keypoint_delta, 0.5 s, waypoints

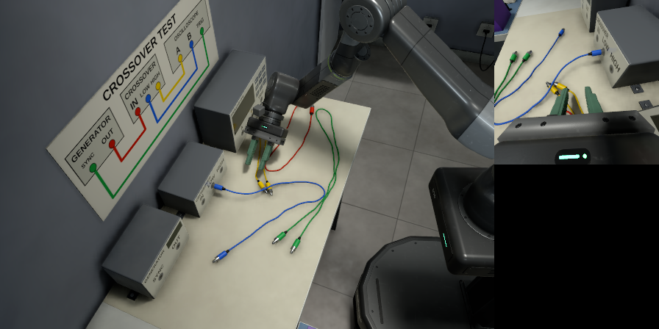R -55 892 679, -38 64 -67, -87 0 49, 32. Camera 938, -7 80 60, 100 9 0

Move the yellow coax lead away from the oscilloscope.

R487526482531506500524507486
